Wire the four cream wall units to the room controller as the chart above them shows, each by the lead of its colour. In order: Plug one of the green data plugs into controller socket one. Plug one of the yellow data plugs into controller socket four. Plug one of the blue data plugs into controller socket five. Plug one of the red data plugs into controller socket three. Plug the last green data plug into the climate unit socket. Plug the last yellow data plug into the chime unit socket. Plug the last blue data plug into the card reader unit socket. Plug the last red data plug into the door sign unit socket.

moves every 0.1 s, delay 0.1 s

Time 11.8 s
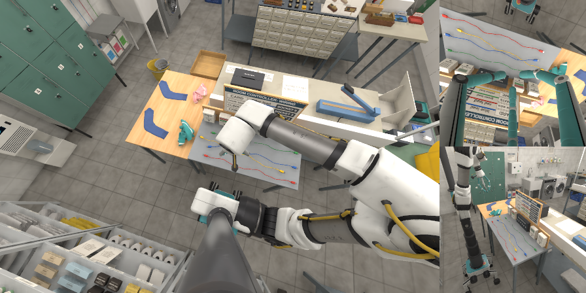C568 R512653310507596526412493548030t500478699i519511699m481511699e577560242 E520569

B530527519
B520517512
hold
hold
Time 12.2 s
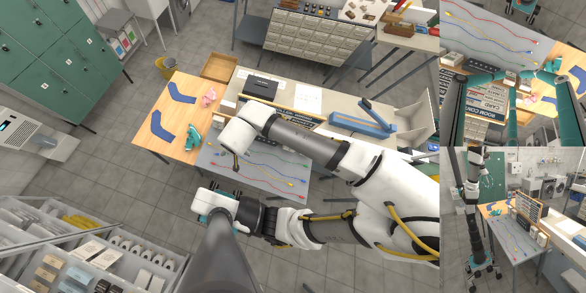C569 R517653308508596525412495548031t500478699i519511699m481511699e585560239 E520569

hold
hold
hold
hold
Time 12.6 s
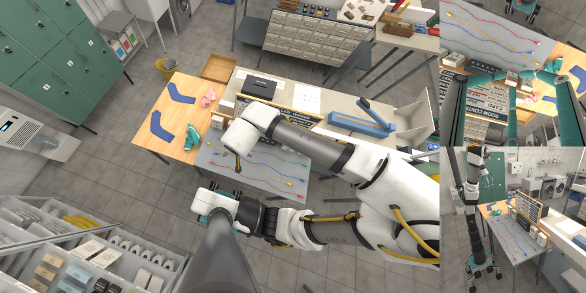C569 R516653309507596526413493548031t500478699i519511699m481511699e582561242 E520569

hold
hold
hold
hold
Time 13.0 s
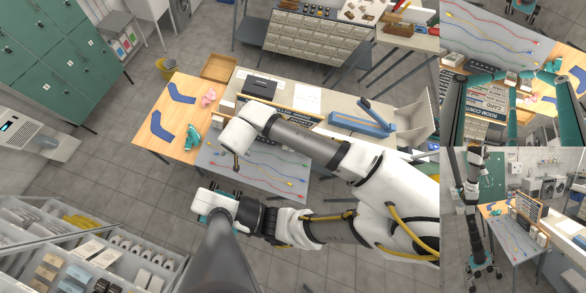C569 R515653309507596526412494548031t500478699i519511699m481511699e582560243 E520569

hold
hold
E496498
E477490
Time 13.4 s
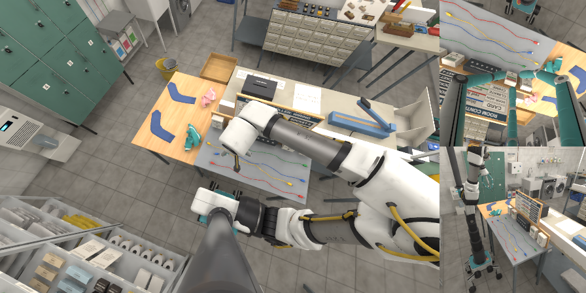C569 R515653309507596526412494548031t500478699i519511699m481511699e582561243 E519569

E451478
E430469
E428469
E448478
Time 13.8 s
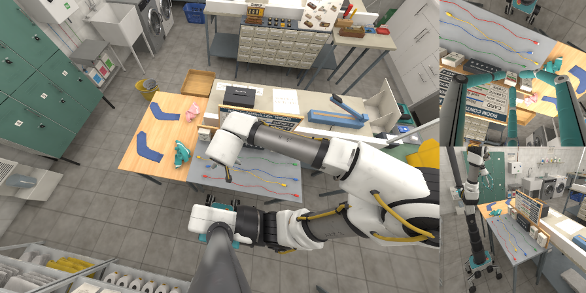C562 R498654309501596527403494525031t500478699i519511699m481511699e578562260 E506563

hold
hold
hold
hold
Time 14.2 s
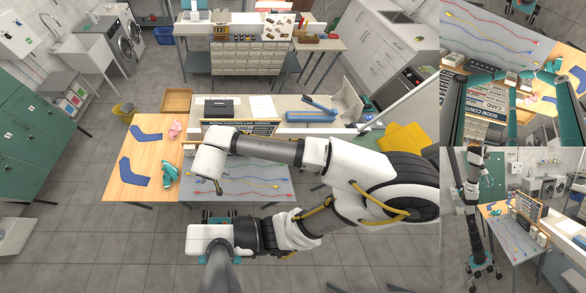C560 R491655307498596527401494516031t500478699i519511699m481511699e575563267 E500560

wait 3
R498500499
R497500499500498500500
R495502499499496500500
R493503498498494501500
R492505498497491502500e505504509
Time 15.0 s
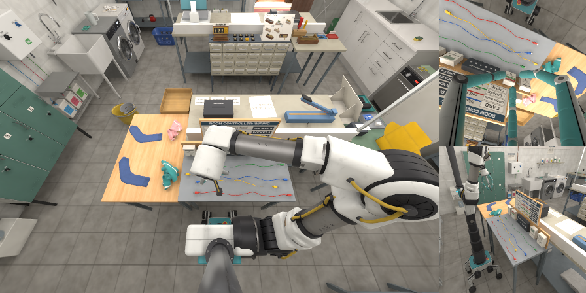C560 R490655307497596526401494513031t500478699i519511699m481511699e575563268 E500560

R490507498496489502500e506505511
R489508498496486502500e506506514
R486509498496484503500e506508519
R484510498496482504500e507509522
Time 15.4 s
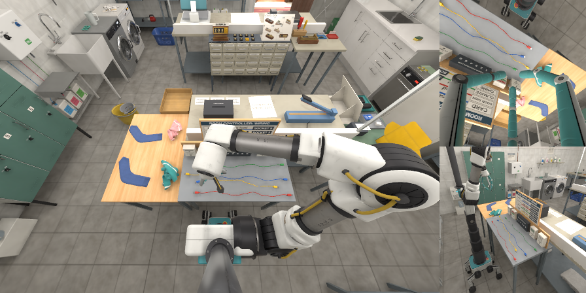C560 R485659307490597520400491496031t500478699i519511699m481511699e576565274 E500560

R482512498495480505500e508511524
R481512497495478507500e509513526
R479513497495476508500e510516528
R478512496496475509500e510518530
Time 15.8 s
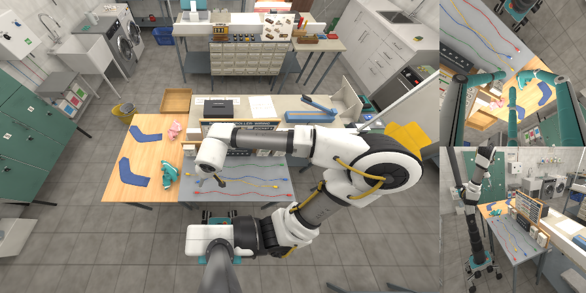C560 R479663306481597512405484475031t500478699i519511699m481511699e577568281 E500560

R477512496497473511500e510520532
R476512495498472513500e511522533
R475512495499472514500e511525534
R475511495500472516500e511528534
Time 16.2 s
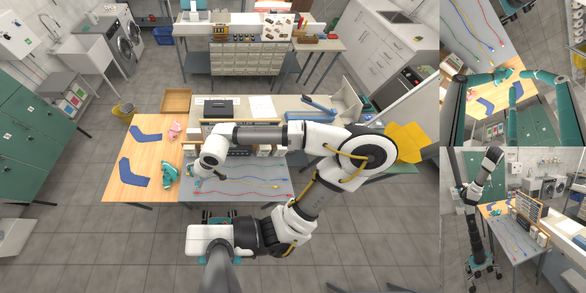C560 R470667304466594499421471446031t500478699i519511699m481511699e580574292 E500560

R474510496502472517500e512531534
R473509497503472519500e512534535
R473508498505473521500e512537534
R474507500507475522500e513539533
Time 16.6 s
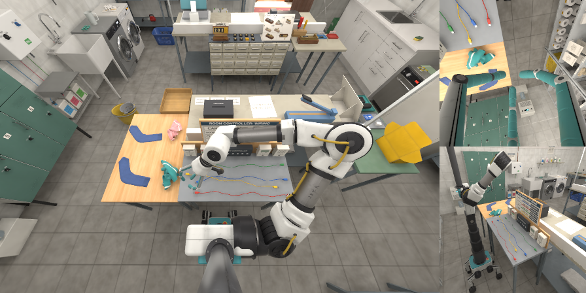C560 R459670302447583484457458420031t500478699i519511699m481511699e583587307 E500560

R475507501509477524500e514543532
R476506502511478525500e514545530
R477506505513480525500e514548528
R478506507515483525500e513550526
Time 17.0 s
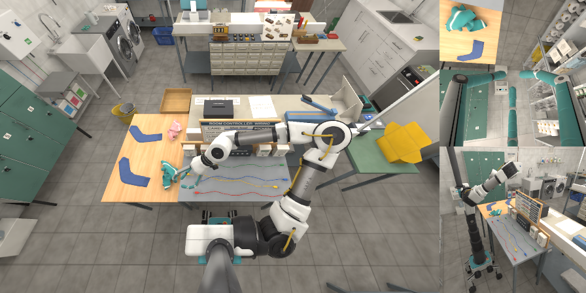C560 R450672302432570477489460409031t500478699i519511699m481511699e586598315 E500560

R480507510516486525500e514551523
R482508511518488525500e514554521
R484510514520491524500e514556518
R486512516521494522500e514557515
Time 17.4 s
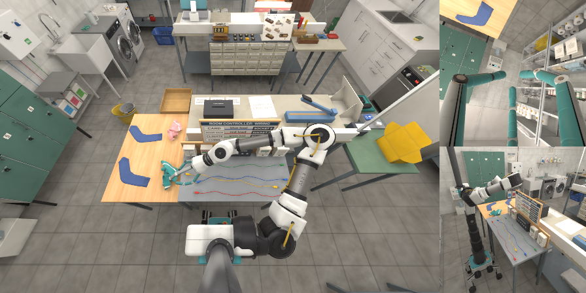C560 R443673306418552476516480403031t500478699i519511699m481511699e589615324 E500560

R488514518522497520500e513557511
R491516519523499518500e513557507
R493519520524501516500e513557504
R496522521525503514500e512557500
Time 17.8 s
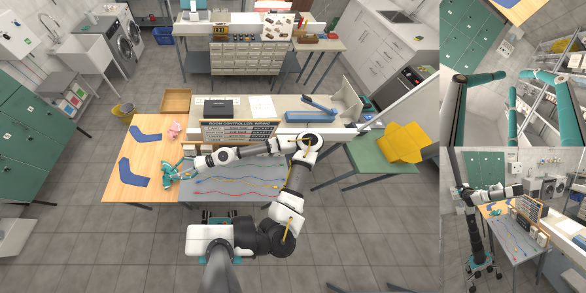C560 R439677313408536484521511403031t500478699i519511699m481511699e592634329 E500560

R498526521526504511500
R501529521525506508500
R503532519525506505500e512555491
R506534517524507502500e514557487
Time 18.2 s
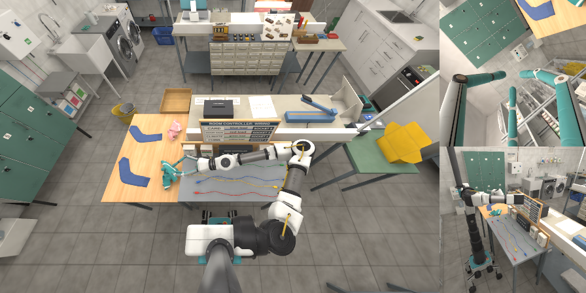C560 R438687322404526499513543410031t500478699i519511699m481511699e595652329 E500560

R508540515524507498500e515559484
R511543514525508496500e513551483
R511542511523507494500e511546482
R512541509522506492500e510542481
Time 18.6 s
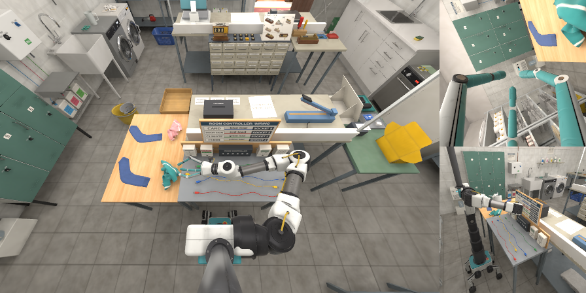C560 R442700329404526514507566426031t500478699i519511699m481511699e599670325 E500560

R513542506520505490500e510539480
R514542503519504489500e509535479
R515541500517503488500e509532479
R515540498516503487500e509529479
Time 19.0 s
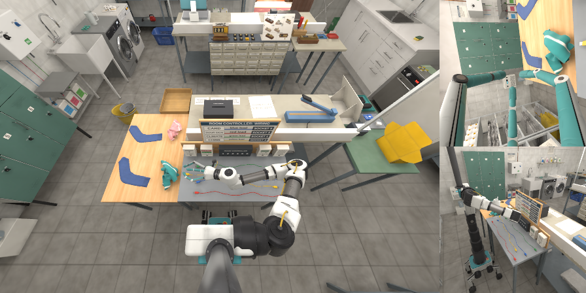C560 R447716333409532527512581443031t500478699i519511699m481511699e601685319 E500560

R516539496515502487500e508527479
R515536494513501487500e508524479
R515534493512500487500e508521480
R514531492510499487500e507518481
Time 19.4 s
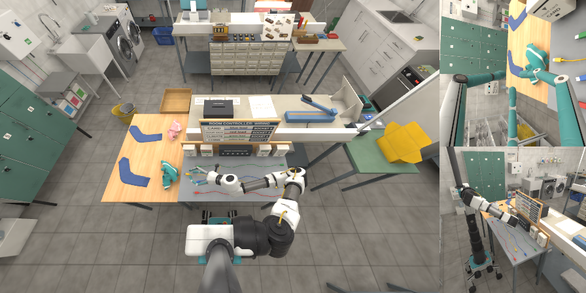C560 R453730332415541534525587458031t500478699i519511699m481511699e603695312 E500560

R513529491509499488500e507516483
R512526491508498489500e506513484
R511523491507498490500e506511486
R509520492505498491500e505509487
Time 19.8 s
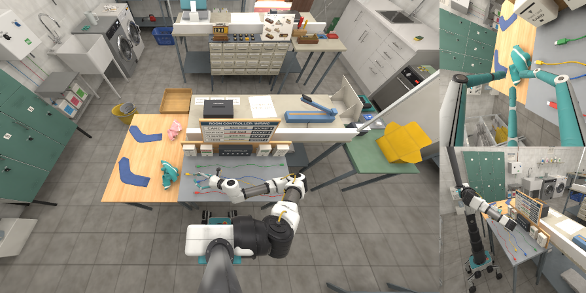C560 R460742329422549538539587469031t500478699i519511699m481511699e605702305 E500560

R507516492504498493500e505507489
R506512494503499494500e504506491
R504509494503499495500e504504493
R503506496e503502495
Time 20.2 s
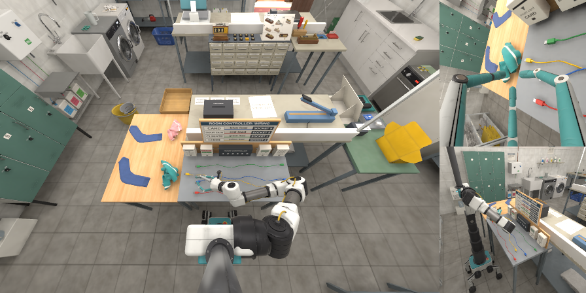C560 R462748327425553539546585473031t500478699i519511699m481511699e606704303 E500560

Re503500496
hold
hold
R498502506500498499500
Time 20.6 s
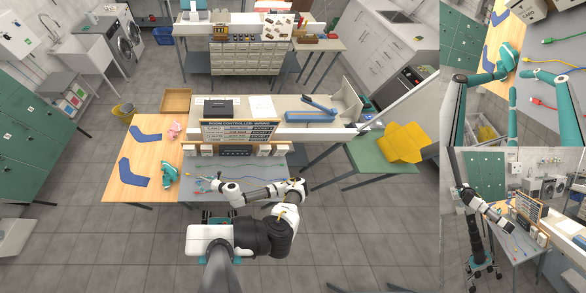C560 R463749327426554539548584474031t500478699i519511699m481511699e606705302 E500560

R498505514500496499500
R498511529500493500500
R498517541500490500500
R498520551500488500500
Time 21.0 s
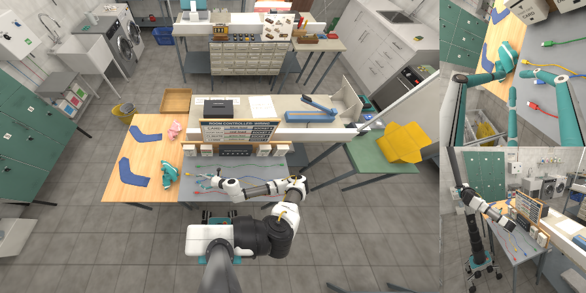C560 R462753335423554534550584478031t500478699i519511699m481511699e606700306 E500560

R497521555500487500500
R497522556500487500500
R497525554500487499500
R497530550500487499500
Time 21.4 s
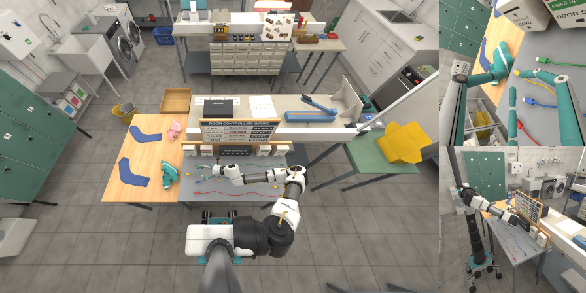C560 R461760352419554522552584485031t500478699i519511699m481511699e603692313 E500560

R497536544500487499500
R495539533500489500500
R494538522500491500500
R493530511
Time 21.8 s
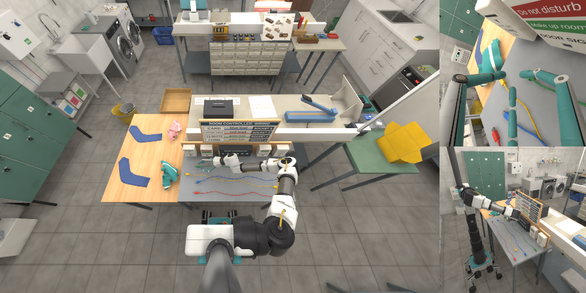C560 R460773366417554510554584493031t500478699i519511699m481511699e592687323 E500560

R493520504501497499500
R495510500
hold
R499501499
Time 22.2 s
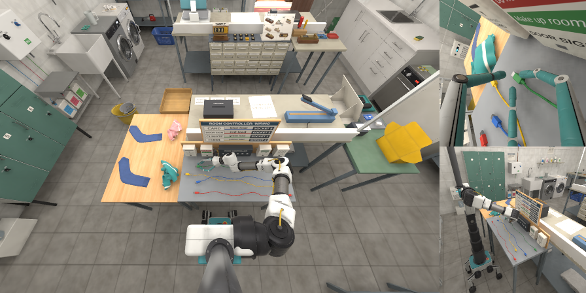C560 R459780368417555506555584496031t500478699i519511699m481511699e585691325 E500560

hold
hold
R495503498500501500500
R491507498
R488512498
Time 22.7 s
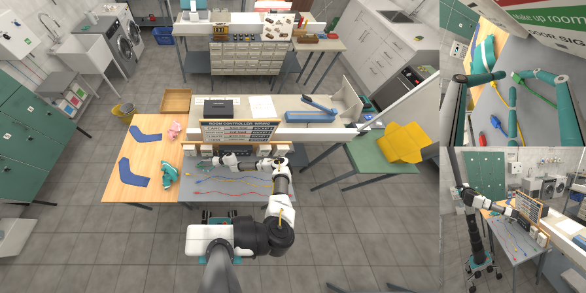C560 R458782367417555507555584496031t500478699i519511699m481511699e585692325 E500560

R488514499
R491514499
R494511498
R497506499
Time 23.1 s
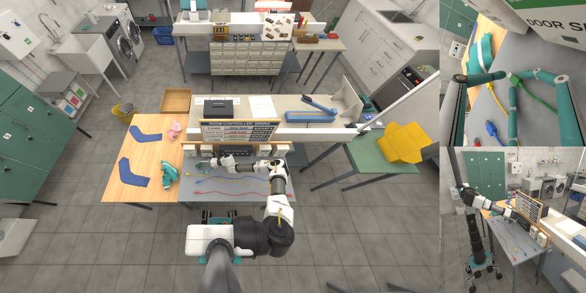C560 R454787368417555507555584496030t500478699i519509699m481509699e580697325 E500560

hold
Ri500504501m500504501
Rm500505501
Ri500505501m500506501
Rt500502500i498503501m502504501
R498501499t500508500i493499501m507500501
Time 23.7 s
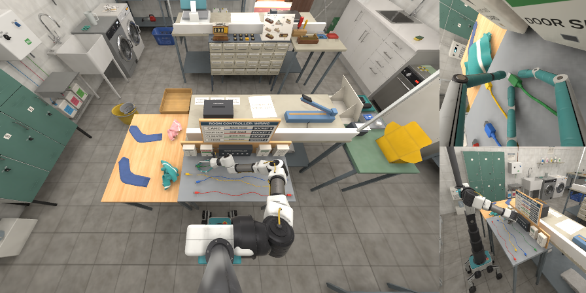C560 R454787368417555507555584496028t500478699i518508699m481507699e580697325 E500560

Rt500511500i490497501m510498501
R499500499t500501500i498501500m502502500
Rt500505498i491497497m509497497
Rt500512495i481491492m519492492
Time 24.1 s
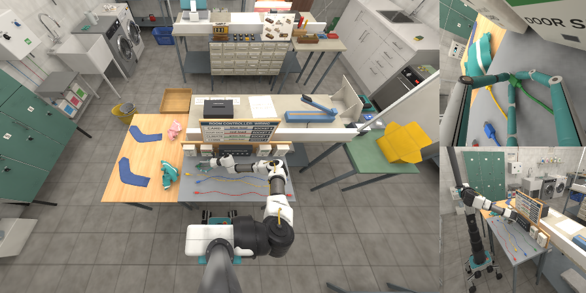C560 R454787368417555507555584496016t500486699i513505700m486505699e580697325 E500560

Rt500521491i471485486m529486486
Rt500517493i470486485m530486486
Rt500514494i470487485
Rt500513495m530487486
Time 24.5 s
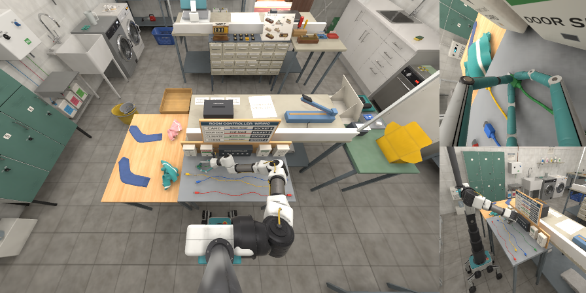C560 R454787367417555507555584495007t500494696i511503698m488503698e580697324 E500560

R499498499
R501494498
R503488498500501500500
R506480496500504500500
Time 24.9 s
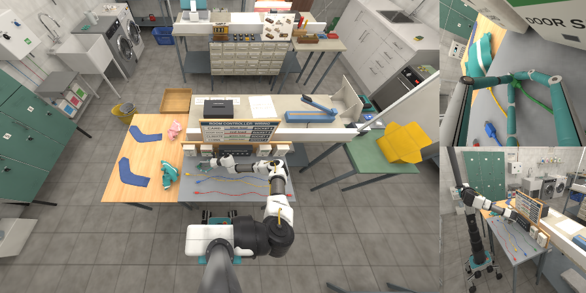C560 R455786367417555507555584495007t500494696i511503698m488503698e582696324 E500560

R508474493500509500500i469488485
R509470489500515500500
R510469487500519500500
R512470486500521501500t500512495i469489485m531488485e534527461
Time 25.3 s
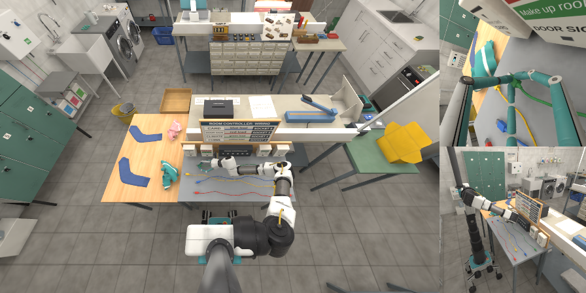C560 R458778365418555518554583488007t500494696i511503698m488503698e589696321 E500560

R514471487500522501500e529532457
R519476487500523500500
R523479489501523500500
R526484491501523500500
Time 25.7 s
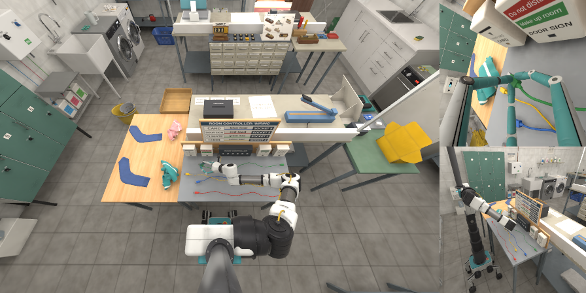C560 R464768363426555539549583474007t500494695i511503698m488503698e599705308 E500560

R528488493501523500500
R529492494501523500500t500512496m532489485
R529495494500523500500
R529497495500523500500
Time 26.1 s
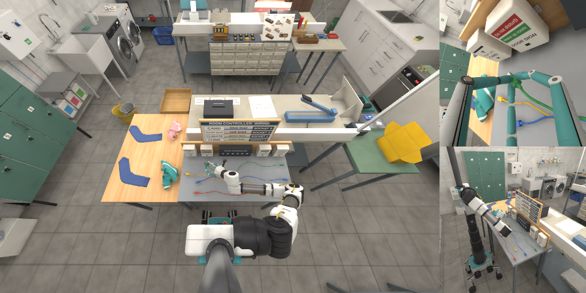C560 R475764362440555558540584462007t500494696i511504698m488503698e604714295 E500560

R529499496501523500500
R529501498501523500500i468489485m532489485
R528502498501523500500
R528503500500524500500
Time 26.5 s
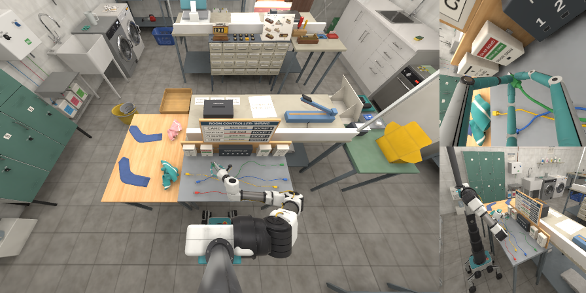C560 R487764362458555572527584453007t500494696i511504698m488504698e603721285 E500560

R527505502500524500500t500511496m533490485
R525509506500523500500
R523512509501523499500
R517515513501523499500
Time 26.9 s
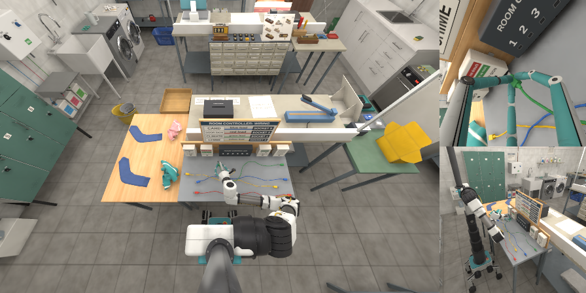C560 R500767365483555582511584446007t500494696i511504698m488504698e597728279 E500560

R512518516500521499500i467490484
R509518522500516500500
R507517524500509500500m534490484
R505512522t500510496m534491484
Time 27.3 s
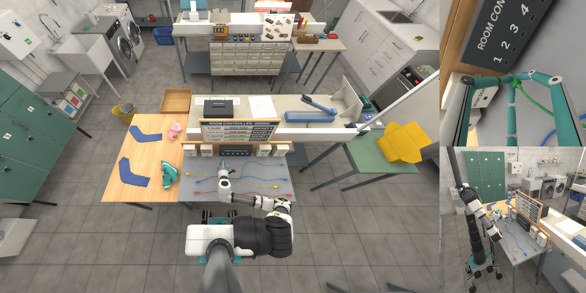C560 R505773371499555584500584445007t500495696i511504698m488504698e590733279 E500560

R502507516m533491485
R500503508i468490485
hold
hold
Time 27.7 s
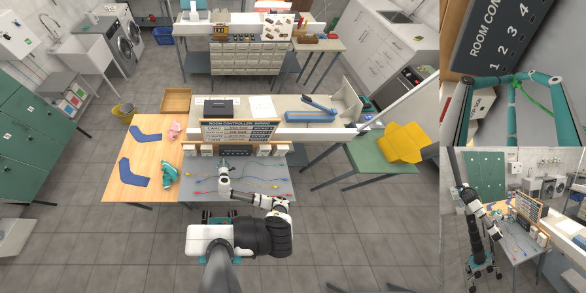C560 R506776376501555584499584445007t500495696i511504698m488504698e588733281 E500560

Rt500509497i467489484m534491484
hold
R499498500
R499498503499501499500i468490485m533492485
R499498506
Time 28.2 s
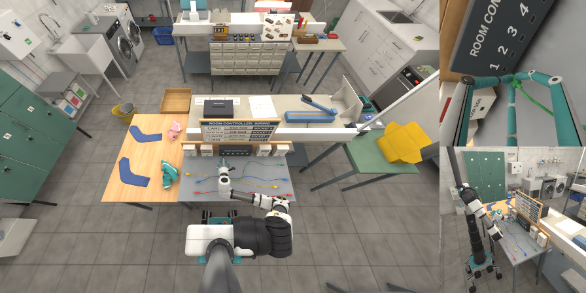C560 R506776376501555584499584445007t500494696i511504698m488504698e588733281 E500560

R498498510498502499500m534492485
R498498511i467490484
R498498510499501499500
R499499508t500508497
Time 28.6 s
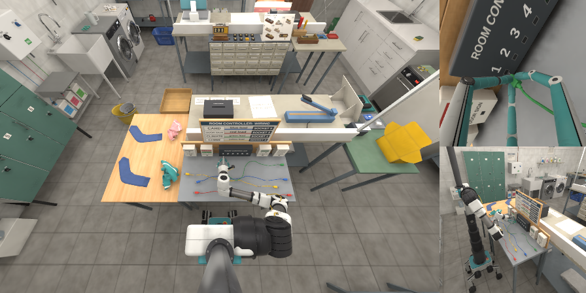C560 R506776380503556583499583444007t500495696i511504698m489504698e586733283 E500560

R499499507
R499499506m534492484
R499499506
R499499506
